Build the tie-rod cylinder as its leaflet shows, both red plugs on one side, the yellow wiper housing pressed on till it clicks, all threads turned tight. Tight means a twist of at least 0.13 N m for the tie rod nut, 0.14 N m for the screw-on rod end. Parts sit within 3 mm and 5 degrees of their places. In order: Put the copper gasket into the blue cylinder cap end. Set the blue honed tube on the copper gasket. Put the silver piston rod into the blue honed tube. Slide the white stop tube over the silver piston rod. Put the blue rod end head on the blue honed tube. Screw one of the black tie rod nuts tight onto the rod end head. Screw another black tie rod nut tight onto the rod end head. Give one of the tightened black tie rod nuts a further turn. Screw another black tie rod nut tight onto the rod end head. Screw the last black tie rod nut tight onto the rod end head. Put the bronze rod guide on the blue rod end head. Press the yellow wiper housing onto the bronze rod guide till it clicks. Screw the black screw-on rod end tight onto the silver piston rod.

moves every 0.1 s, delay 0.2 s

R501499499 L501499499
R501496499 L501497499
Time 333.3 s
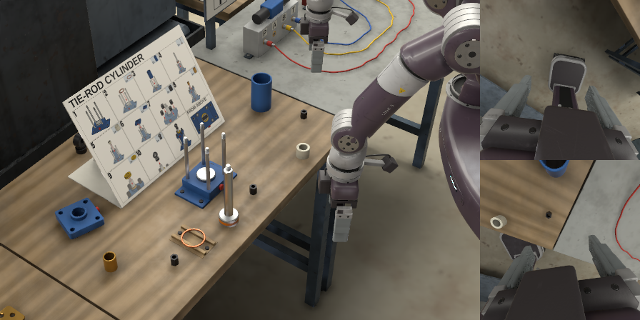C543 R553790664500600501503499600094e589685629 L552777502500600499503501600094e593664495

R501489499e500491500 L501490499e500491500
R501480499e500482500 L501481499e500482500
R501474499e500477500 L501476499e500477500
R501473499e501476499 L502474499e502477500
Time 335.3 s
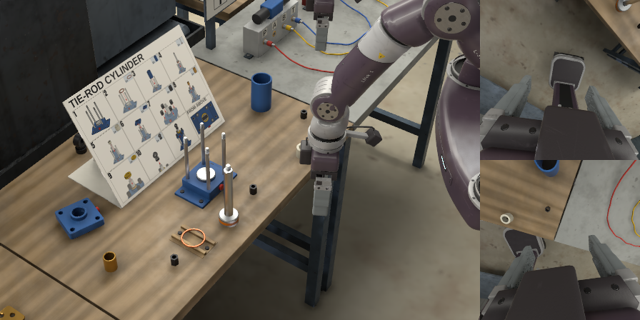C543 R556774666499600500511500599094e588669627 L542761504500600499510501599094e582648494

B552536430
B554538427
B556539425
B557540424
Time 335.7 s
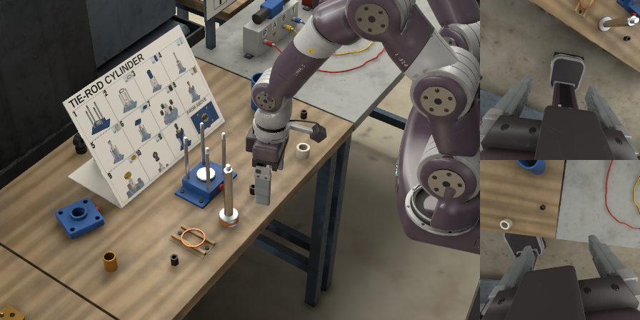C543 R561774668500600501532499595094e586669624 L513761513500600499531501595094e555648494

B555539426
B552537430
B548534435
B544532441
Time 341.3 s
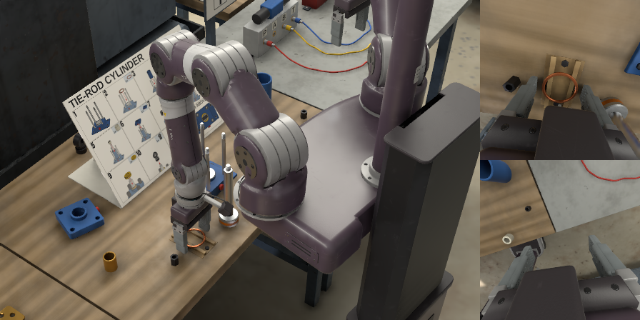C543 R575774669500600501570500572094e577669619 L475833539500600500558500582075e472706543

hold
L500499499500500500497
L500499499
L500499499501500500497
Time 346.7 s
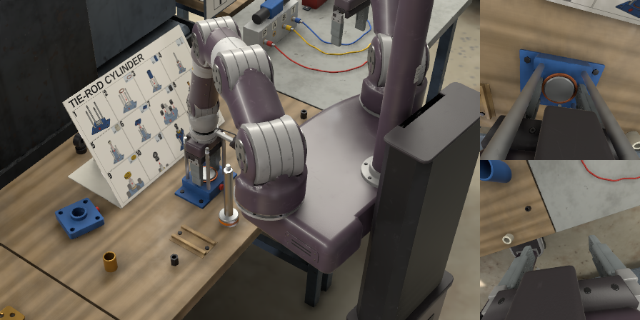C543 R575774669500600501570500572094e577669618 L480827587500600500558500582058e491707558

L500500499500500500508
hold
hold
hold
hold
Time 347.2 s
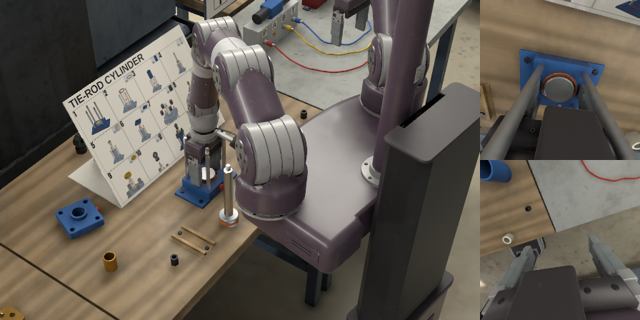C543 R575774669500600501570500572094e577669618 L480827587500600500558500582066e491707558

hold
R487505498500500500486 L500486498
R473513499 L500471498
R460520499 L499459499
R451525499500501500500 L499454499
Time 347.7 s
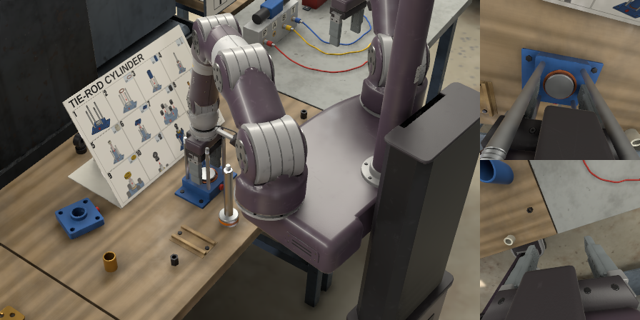C543 R571776669500600500570500572080e576669619 L480823587500600500558500582066e491705558

R446527499 L500451499500500499500
R446528499 L500451498
R446528499 L499452494
R446527499 L498454488
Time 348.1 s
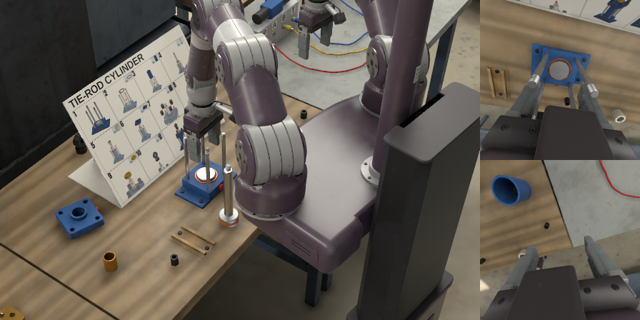C543 R553786669501600500570500571080e564679622 L480806587500600501558499582066e492688554

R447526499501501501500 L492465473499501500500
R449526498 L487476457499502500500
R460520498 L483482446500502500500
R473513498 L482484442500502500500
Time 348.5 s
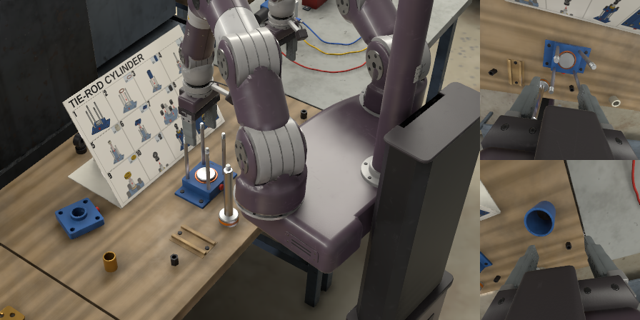C543 R530798670501600499571500571080e550693623 L478788582500600501558499581066e492672546

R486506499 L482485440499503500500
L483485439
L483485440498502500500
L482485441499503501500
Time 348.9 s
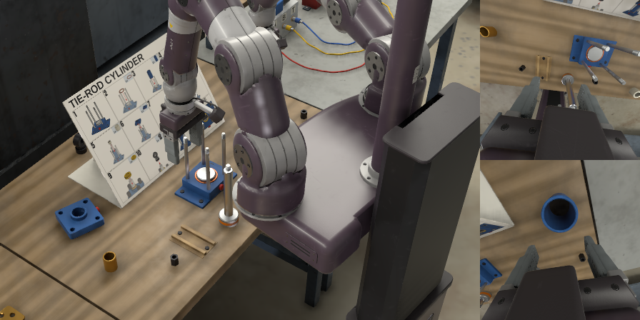C543 R517805670500600500571500570080e543703622 L470780555500600502561498579066e487661532

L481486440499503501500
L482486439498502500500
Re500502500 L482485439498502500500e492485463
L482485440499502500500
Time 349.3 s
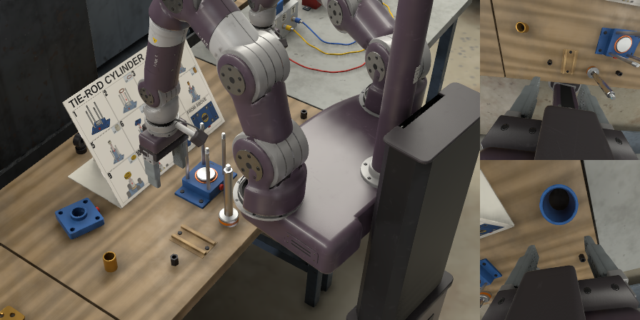C543 R517805670500600500571500571080e543703622 L463775534500600502564498577066e483653515

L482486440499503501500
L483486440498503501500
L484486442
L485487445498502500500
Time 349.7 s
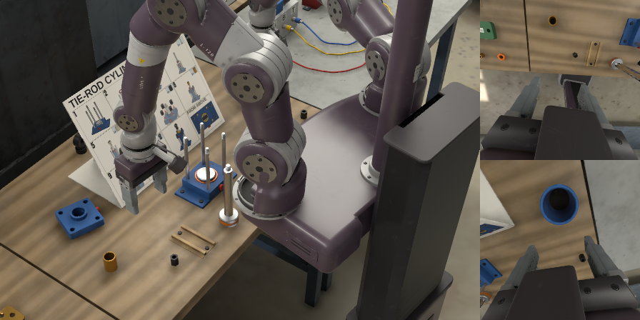C543 R517805669500600500571500571080e543704622 L455768506500600502567498574066e480647498

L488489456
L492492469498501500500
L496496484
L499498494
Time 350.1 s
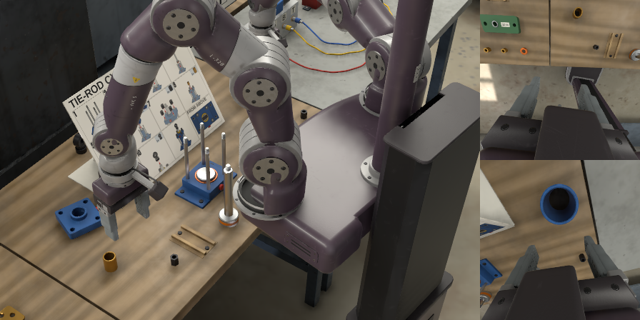C543 R517805669500600500571500571080e543704622 L449763486501600502569498572066e481645486

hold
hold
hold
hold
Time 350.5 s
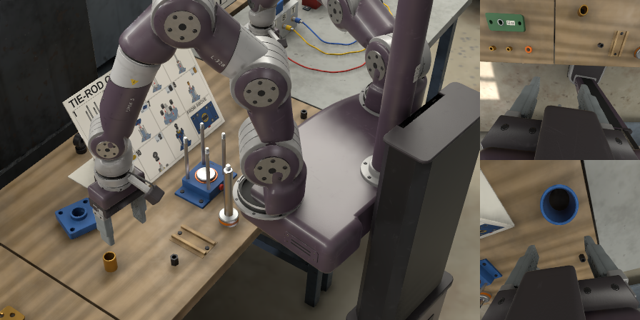C543 R517805670500600500571500571080e543704622 L448763483501600501569499572066e482645484

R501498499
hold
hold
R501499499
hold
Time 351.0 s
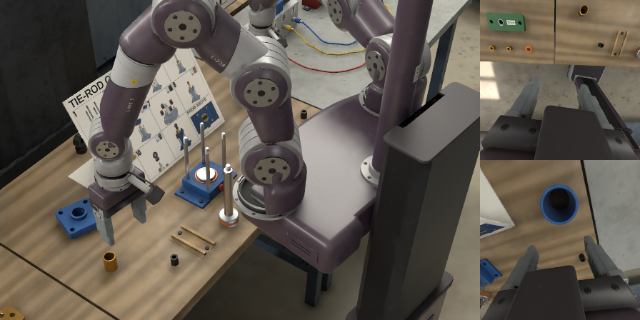C543 R517804670500600500571500571080e543703622 L448763483501600500569499572066e482644484

hold
R513498499
R526497499
R538496499
R544495500 L502499500
R538496500
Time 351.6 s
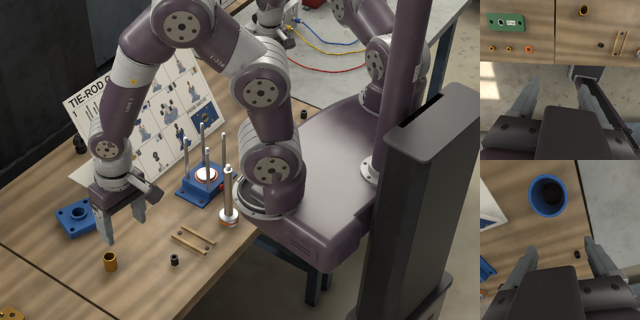C543 R524804669500600500571500571080e546700623 L448763483501600500569499572066e482644484

R526497500
R513498500
R504498499
hold
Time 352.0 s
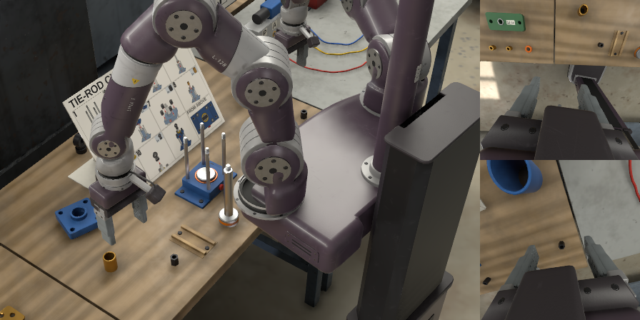C543 R538803670499600500571500571080e554695625 L449763483500600500569499572066e482644484

hold
B500500501
B500498510
B501495526
B501491543
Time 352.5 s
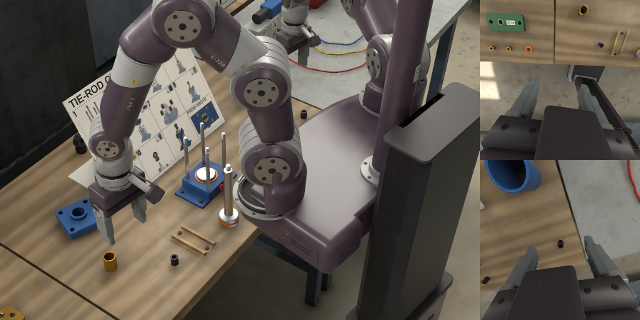C543 R538802670500600500571500571080e554694625 L448763483501600500569499572066e482644484

B501489555
B501488562
B502488563
B502488559
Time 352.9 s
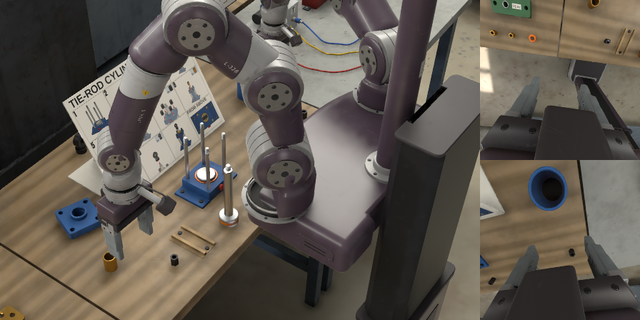C543 R521802669500600500562500578080e543695627 L454763473501600500560499580066e487644478

B501491547
B500494531
hold
hold
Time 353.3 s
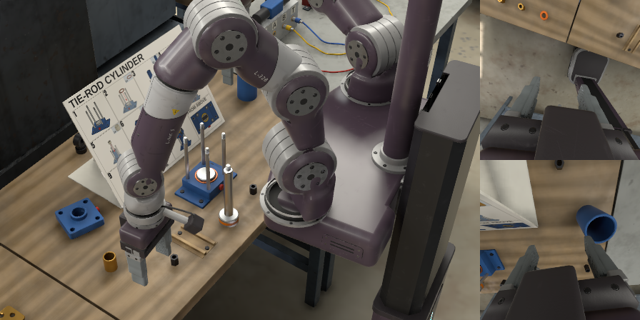C543 R497803664500600500548500588080e526695626 L464763460500600501546499589066e496644470

hold
hold
hold
hold
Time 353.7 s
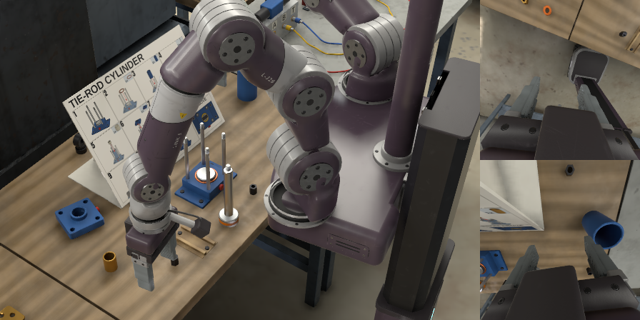C543 R495802663500600500546500589080e524695626 L466763458500600501544499590066e497644469

hold
R502499501
R508500510500502500500
R515501522500505500500
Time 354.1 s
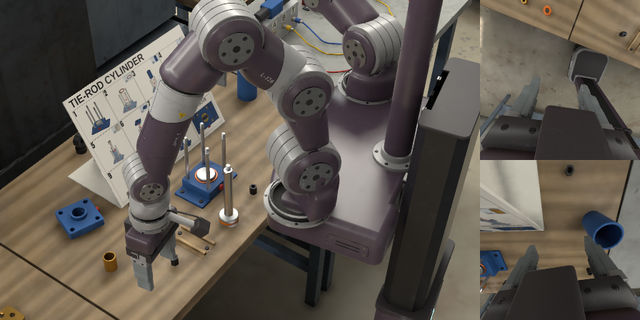C543 R495803663500600500546500589080e524695626 L466763458500600501544499590066e497644469

R522502533500507500500
R526503539500508500500
R523503533500507500500
R517502523501505500500
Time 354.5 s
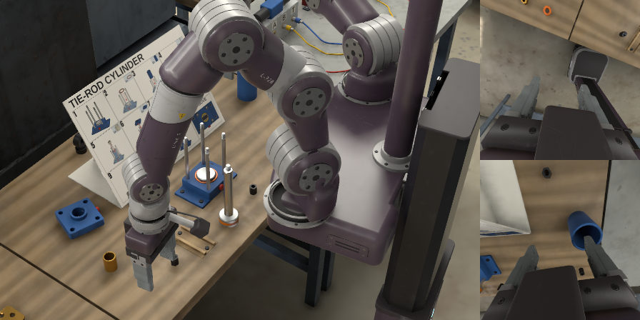C543 R502803674500600500553500585080e528698630 L466763458500600501544499590066e497644469

R509500511501502500500
R503499502
hold
hold
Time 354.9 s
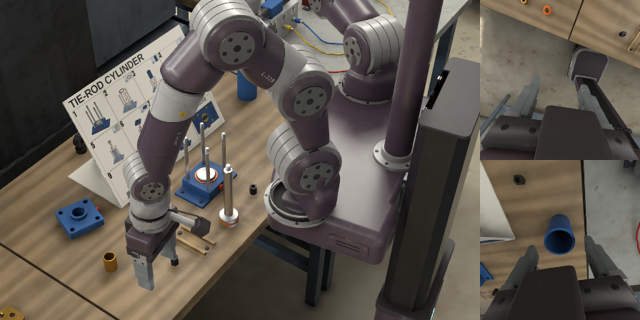C543 R507804683500600499558501582080e533705635 L466763459500600501544499590066e497644469

hold
hold
R501507499
R501516498
R501519498
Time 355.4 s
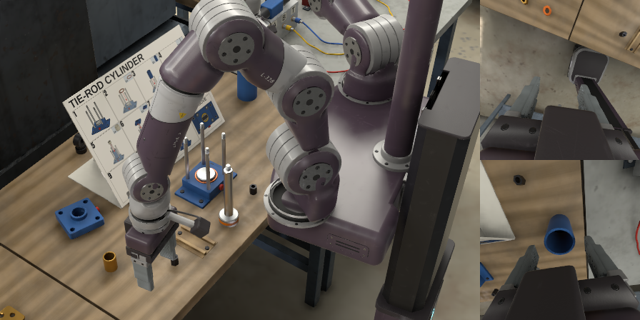C543 R507804683500600500558500582080e533704635 L466763459500600501544499590066e497644469

R501518499
R501517499
R501517499
R501516499
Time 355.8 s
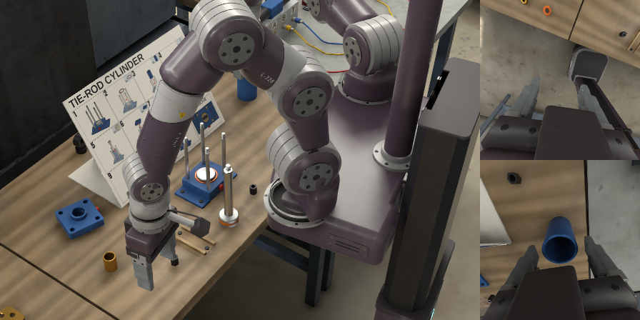C543 R507812683500600500558500582080e533711635 L466763459500600501544499590066e497644469

R501514499
R501508499
hold
hold
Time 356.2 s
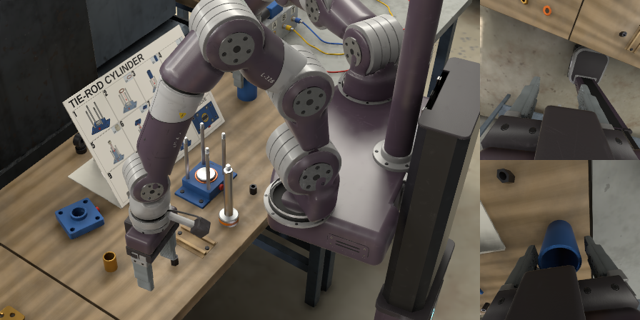C543 R508819682500600500558500582080e533719635 L466763459500600501544499590066e497644469

R500498499500500500460
R500499499500500500460
R500499499501500500460
R501499499500500500490
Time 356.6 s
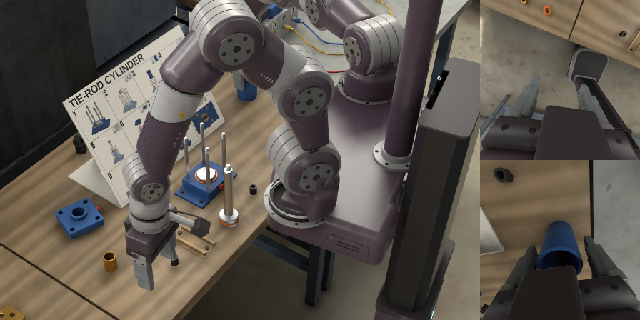C543 R508820682500600500558500582068e533719635 L466763458500600501544499590066e497644469

R501499499500500500490
R501499500500500501490
hold
hold
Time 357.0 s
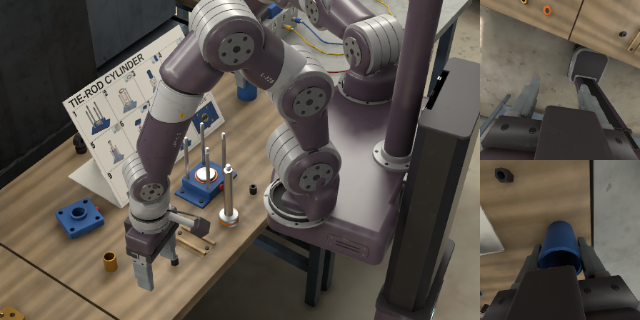C543 R507820682500600500558500582059e533719635 L466763459500600501544499590066e497644469

hold
hold
R499488493
R496477485
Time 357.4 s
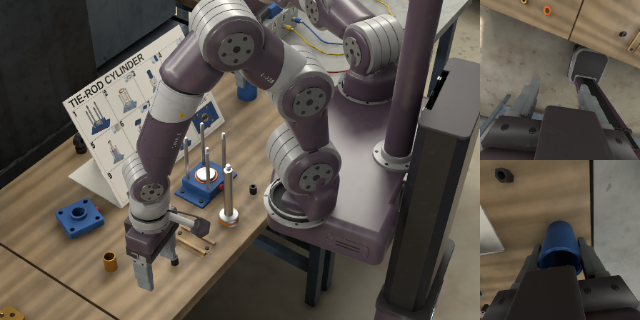C543 R508820682500600500558500582059e533719635 L466763458500600501544499590066e497644469

R491468471
R488465456500500499500
R487465450
R486466449
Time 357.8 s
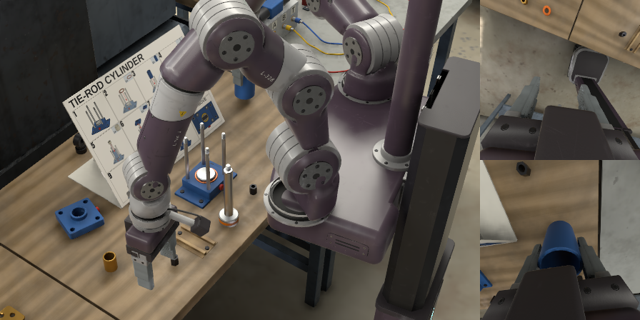C543 R506813676499600500558500582059e531707633 L466763459500600500544500590066e497644469

R486468449
R486468450
R487468450
R487468450
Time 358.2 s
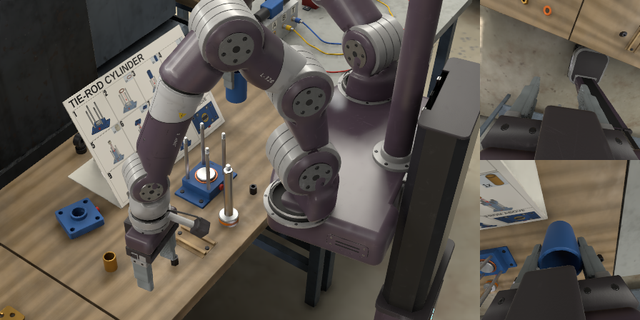C543 R499799652500600501558499582059e525687622 L466763458500600500544499590066e497644469

R486468449
R486468449
R486468449
R486470449
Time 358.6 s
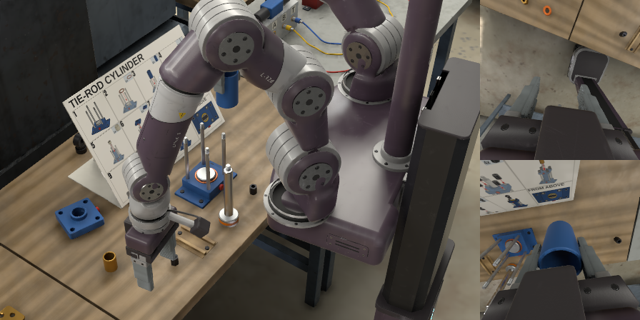C543 R493788633500600501558500582059e522672608 L466763458500600500544499590066e497644469

R485475448
R485481447
R485488446
R486494449
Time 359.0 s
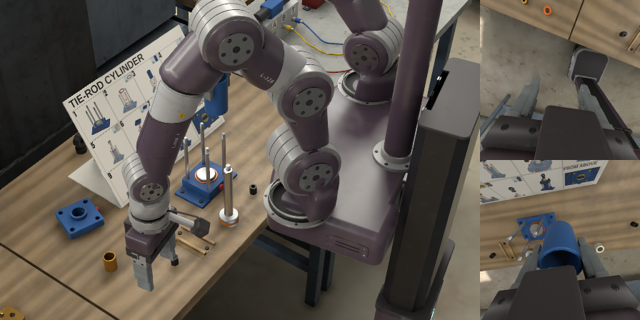C543 R486776608500600500558500582059e521661593 L466763458500600500544499590066e497644469

R490496459500500500500
R493497472
R497497486
hold
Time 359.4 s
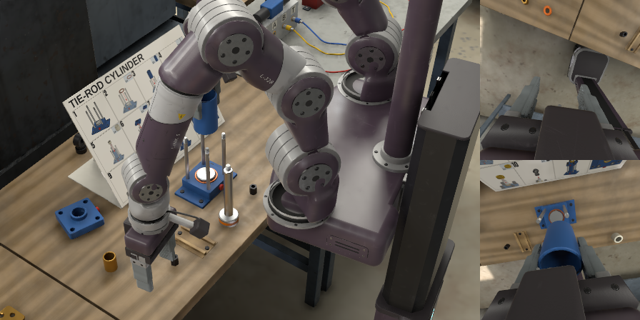C543 R481774589500600501558499582059e518659580 L466763458500600501544499590066e497644469

hold
hold
hold
hold
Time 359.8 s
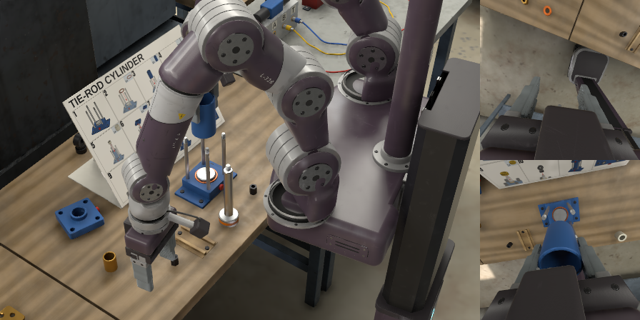C543 R480774587500600500558500582059e517659578 L466763458500600501544499590066e497644469

R501506501
R502515503
R502525503
R501531501
R502536500
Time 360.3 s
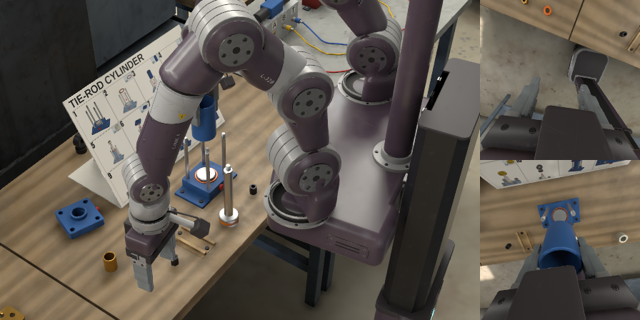C543 R480778587500600500558500582059e515661579 L466763458500600501544499590066e497644469

R501536499
R501536499
R502534500
R502528500
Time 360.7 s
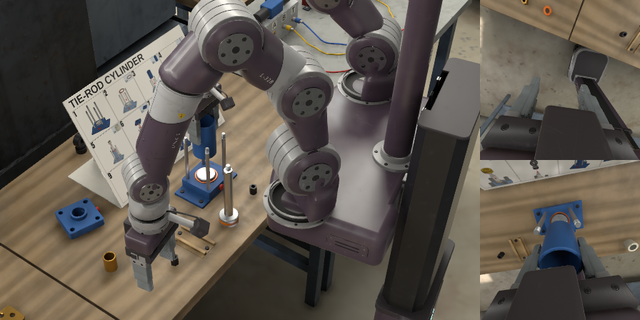C543 R480794588500600500558500582059e508673581 L466763458500600501544499590066e497644469

R502520500
R501509500
R501501500
hold
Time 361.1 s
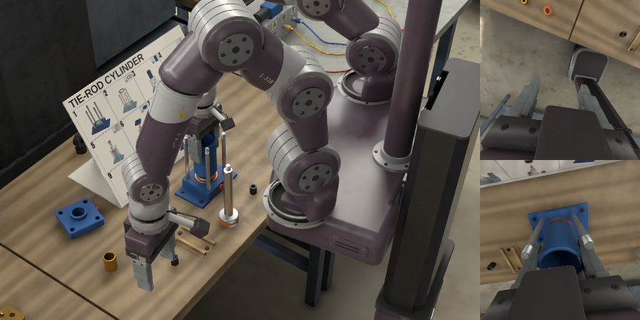C543 R480807588500600500558500582059e503684582 L466763458500600501544499590066e497644469

hold
R502501500
R502504500
R502506500
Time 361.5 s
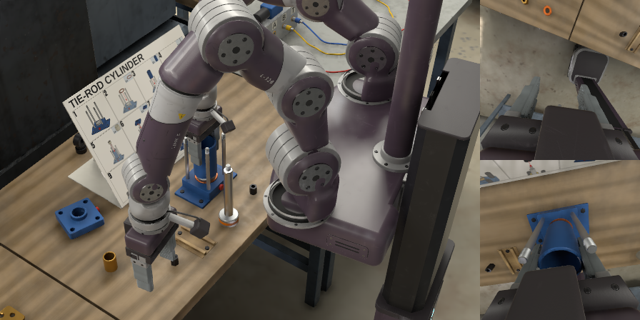C543 R480808587500600500558500582059e502685582 L466763458500600501544499590066e497644469

R502505500
R501502500
hold
hold
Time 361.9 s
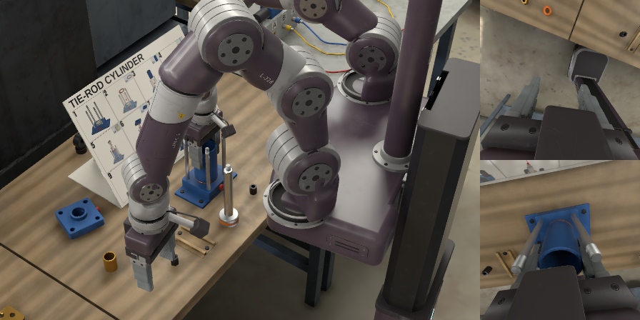C543 R480811587500600500558500582059e501688582 L466763458500600501544499590066e497644469

hold
R501500500500500501511
hold
hold
hold
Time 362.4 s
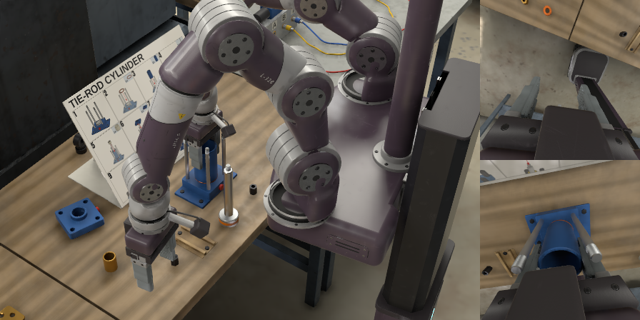C543 R480811587500600500558500582069e501688582 L466763458500600501544499590066e497644469

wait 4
R501500501
hold
hold
hold
